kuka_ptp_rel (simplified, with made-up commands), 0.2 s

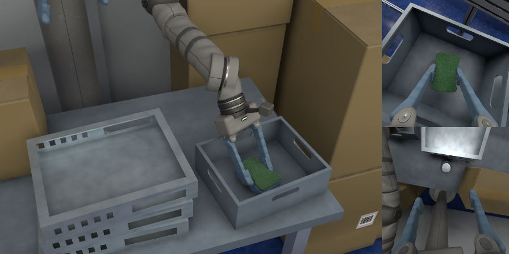R joints 109 39 -91 122 -108 112 -133, 397 -123 364, 0 0 -100, 0 -100 0, 124. L joints 46 -14 -2 42 2 -66 32, 782 87 28, 56 0 -83, 1 -100 1, 49. Camera 1221 -468 797, -58 47 -67, 63 78 0

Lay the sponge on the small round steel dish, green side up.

L: PTP_REL {A1 1.96, A2 -0.18, A3 0.55, A4 -3.52, A5 -4.95, A6 -0.06, A7 9.24}
L: GRIP(46.9)
